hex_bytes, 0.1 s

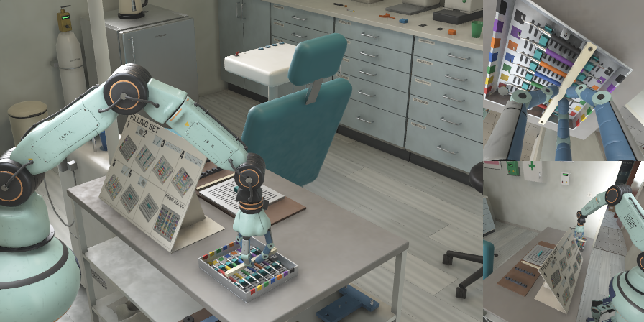R -1 965 1388, 0 100 -2, 62 -2 -79, 15, tips 0 -17 146, 12 7 145, -13 8 146. Base. Camera 1015, -1 44 90, 100 3 0

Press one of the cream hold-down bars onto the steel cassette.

80B80083681B7DE805FFF800800800800800800800800800800800800
